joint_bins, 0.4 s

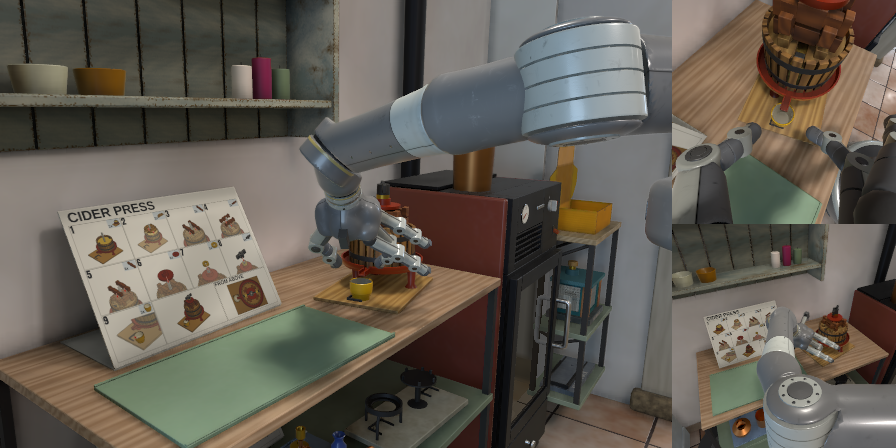R joints -79 89 -78 96 40 60 128, 639 144 105, 32 -55 -77, -84 -55 5, 60, tips 0 -43 175, 30 125 157, 0 41 178, -30 124 157. Torso joints 706. Camera -27 891 381, 68 -70 -20, -72 -70 0

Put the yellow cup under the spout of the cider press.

109 112 112 131 100 153 128 102 128 128 128 128 128 128 128 128 128 128 128 128 128
